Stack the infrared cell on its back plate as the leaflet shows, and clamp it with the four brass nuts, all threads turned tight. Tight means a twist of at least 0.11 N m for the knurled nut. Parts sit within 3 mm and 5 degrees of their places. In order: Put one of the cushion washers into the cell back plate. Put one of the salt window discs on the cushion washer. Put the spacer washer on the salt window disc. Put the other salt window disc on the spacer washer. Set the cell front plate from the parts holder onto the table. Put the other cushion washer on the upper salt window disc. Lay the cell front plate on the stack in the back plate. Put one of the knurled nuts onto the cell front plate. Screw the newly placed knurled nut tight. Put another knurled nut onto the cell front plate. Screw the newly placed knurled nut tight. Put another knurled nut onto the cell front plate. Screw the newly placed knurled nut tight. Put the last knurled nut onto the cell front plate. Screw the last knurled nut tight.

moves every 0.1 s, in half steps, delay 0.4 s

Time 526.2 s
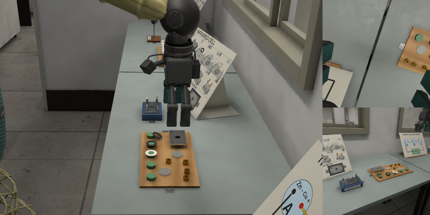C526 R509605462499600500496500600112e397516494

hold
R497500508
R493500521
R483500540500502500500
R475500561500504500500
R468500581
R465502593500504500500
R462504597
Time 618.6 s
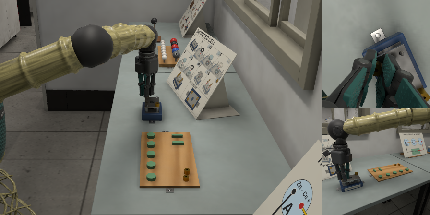C526 R487661626501600500573500432012e453580513

R498502500500510500500
R498500500500526500500
R498500502500560502500e493484509
R498500502500592502500
R498500502500608500500e484466516
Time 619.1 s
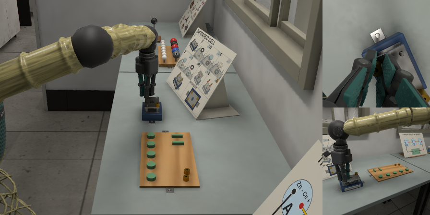C526 R487662626500600500573500432012e453580513

R498500502500610500500
R498498502500610502500
R498498502500608500500e478460521
R498498502500608500500
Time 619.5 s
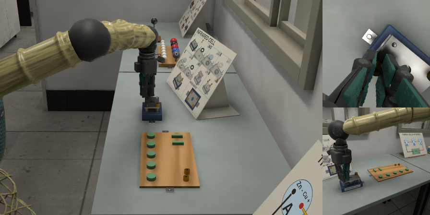C526 R487662626500600500529500404012e451576515

R498498502500608500500
R498498502500610500500e471456530
R498498502502604500500
R498498502502572500500
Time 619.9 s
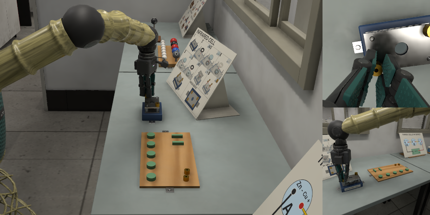C526 R487662626500600500451500413012e447568519

R498498502500536500510
R498498502500514500508
hold
hold
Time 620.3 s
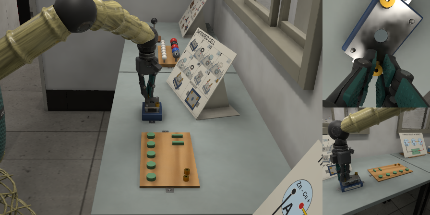C526 R487662626500600500404500471012e441559524

hold
hold
R500500500
hold
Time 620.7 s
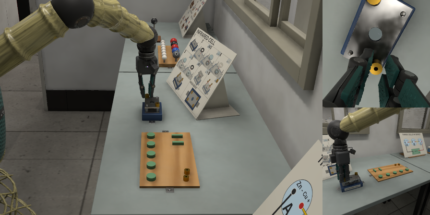C526 R486662627500600500402500482020e439557527

hold
R500500498
hold
R500500500
hold
R500500498
R502502486
R505502473
R506500469
R505500475
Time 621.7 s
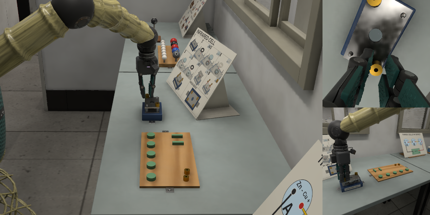C526 R487662626500600500402500481020e439557526

R504500500
R501500522e506514515
R495500543e504516532
R492500553
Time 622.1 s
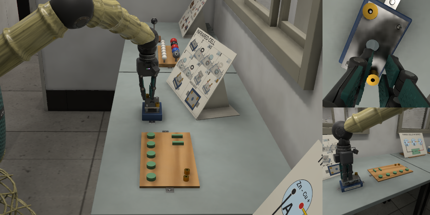C526 R488662622500600500402500481020e439556523

R490500550500500500500
R488500536
R493500505
R497498478
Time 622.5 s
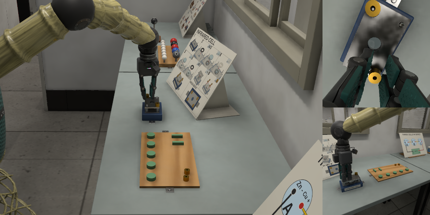C526 R487662625500600500402500481021e440558525

R503498455
R506498447
R508500453
R510500467
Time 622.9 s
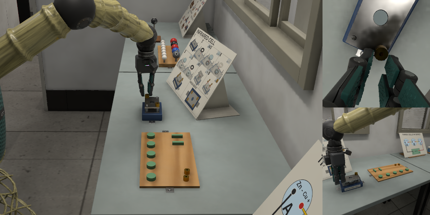C526 R485662632500600500402500481020e439558531

R505498493
R502498520e506512513
R497500543
R492502553
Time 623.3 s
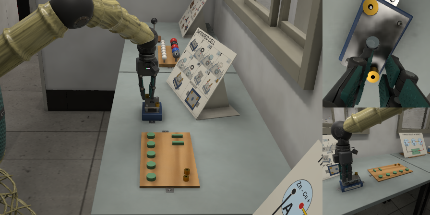C526 R487662623500600501402500481020e439556523

R490500548
R488500534
R493500505
R495500478
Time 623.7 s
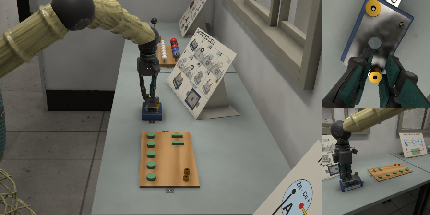C526 R487662625500600500402500481021e440558525

R503498457
R506500447
R508498451e507496455
R510500465
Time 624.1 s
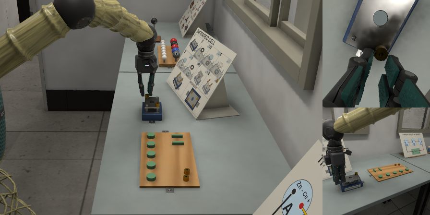C526 R485662632500600500402500481020e439558531

R505500493
R503500522
R497500545
R492500553
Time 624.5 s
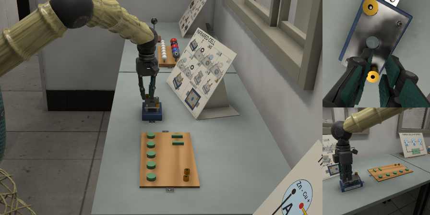C526 R487662622500600500402500481021e439556523

R490500548
R488500534
R493500505
R497498478
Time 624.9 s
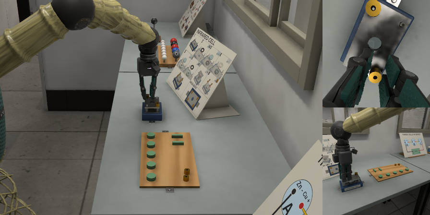C526 R488662624500600500402500481021e440557525

R503498457e503494459
R506498447
R508500451
R510498467
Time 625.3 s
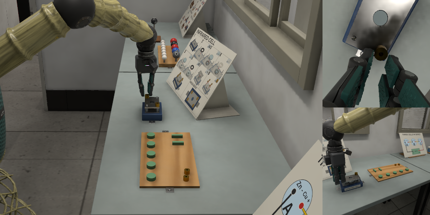C526 R485662632500600500402500481020e439558531

R505498495
R502500520
R497502543
R492500553
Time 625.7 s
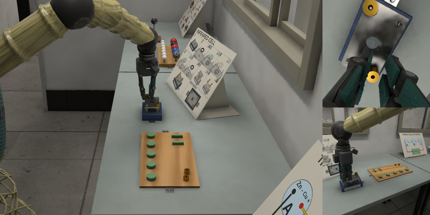C526 R487662623500600500402500481021e440556523

R490500548
R490500533e500508520
R493500505e502502498
R495500478
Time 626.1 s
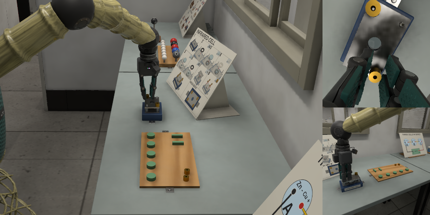C526 R488662624500600500402500481021e440557525

R503498457
R506498447
R508498451
R510500467
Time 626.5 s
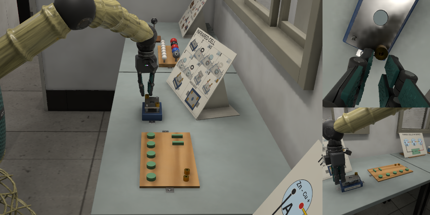C526 R485662632500600500402500481020e440559530

R505500493
R502500520
R497500543
R492500553e503516540
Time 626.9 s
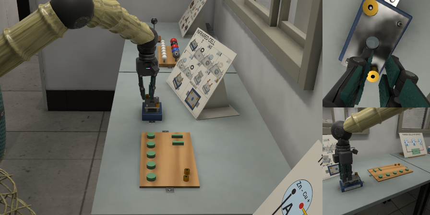C526 R487662622500600500402500481021e439556523

R490500550
R490500533
R493500505
R495498478
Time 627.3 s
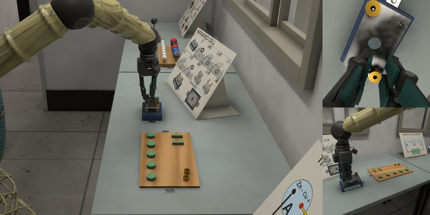C526 R488662623500600500402500481021e440557526

R503498457
R505500445
R508498453
R510498467
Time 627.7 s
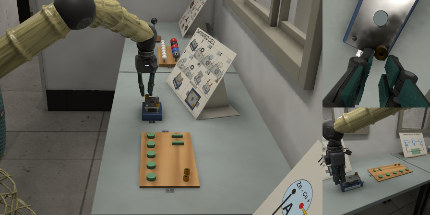C526 R485662632500600500402500481020e439558530

R505500493
R502500520
R497502543e504514534
R493500555e503516540
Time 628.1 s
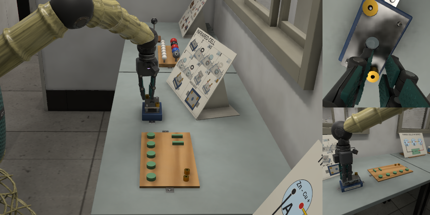C526 R487662622500600500402500481021e439556523

R490500550
R488500534
R493500505
R496498482
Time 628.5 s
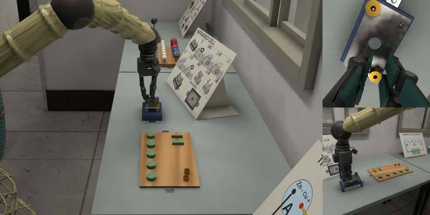C526 R488662624500600500402500481021e440557525

R498498480
hold
hold
hold
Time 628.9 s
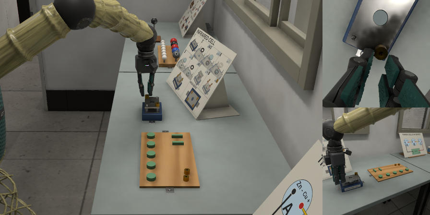C526 R485662632500600500402500481020e439558531

R501500474
R506500451
R508498451
R510500465
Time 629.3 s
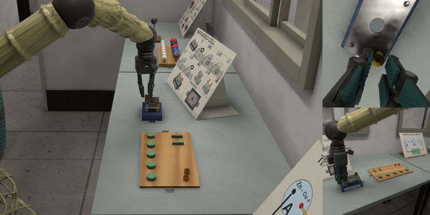C526 R486662629500600500402500481021e439557528

R502500498
R495500527
R494502533
R497504523e506510513
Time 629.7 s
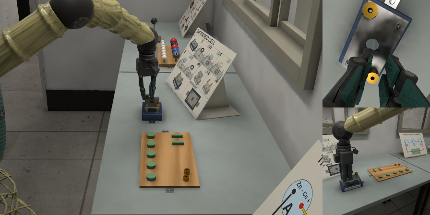C526 R487662622500600500402500481020e439556523

Re506508501
hold
R498498502
R498498502500500500480
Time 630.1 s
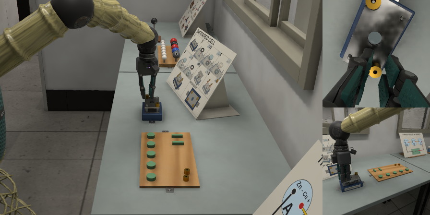C526 R487663626500600500402500481020e439557526

hold
hold
hold
hold
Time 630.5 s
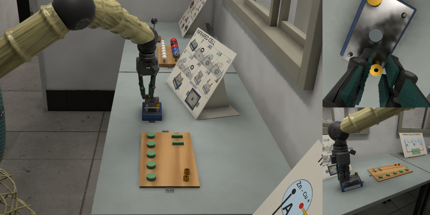C526 R487663626500600500402500481020e440558526

hold
R498500500500538500500
R498500500500578500500
R498500500500594500500
R498500500500596500500e466466536
